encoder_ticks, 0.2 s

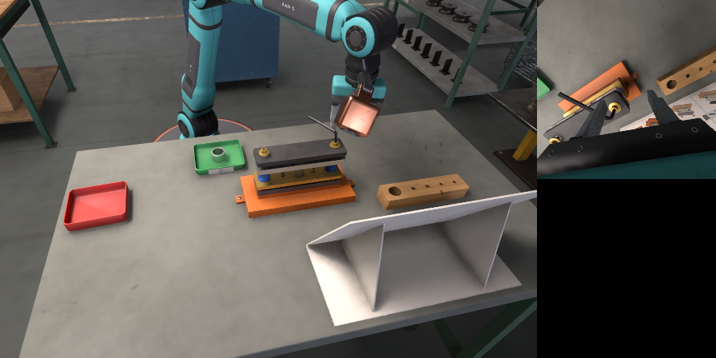R joints -46 13 79 0 87 49, 566 531 184, 0 0 -100, 4 100 0, 70. Camera 1274 382 668, -72 -5 -69, -8 100 1
1521,2198,2949,2049,3041,2603,70

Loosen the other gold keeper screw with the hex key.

1561,2247,2884,2048,3059,2694,70
